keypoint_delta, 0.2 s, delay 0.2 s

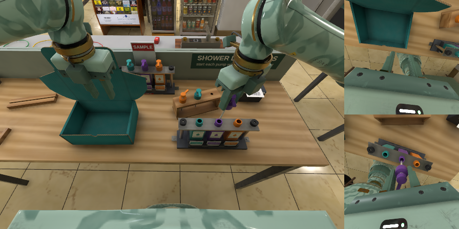R 160 313 259, 0 100 0, 87 1 50, 31. L -192 293 275, 0 100 0, 100 0 -9, 36. Base. Head 0 55. Camera 1353, 0 82 57, 100 0 0

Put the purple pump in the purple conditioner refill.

R500538500510501504493501494 L500500500 B500500500
